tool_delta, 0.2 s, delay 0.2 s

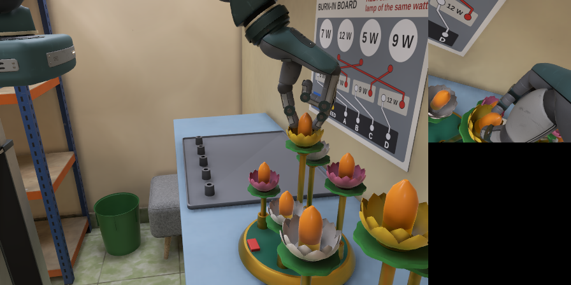R 135 151 472, 0 100 0, 92 0 -38, 9, tips 16 29 125, 16 61 126, 7 45 63. Base. Camera 1193, -1 36 93, 100 3 0

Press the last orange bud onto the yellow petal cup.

R497498471500500500512t500494500i500510500m500499507 B500500500
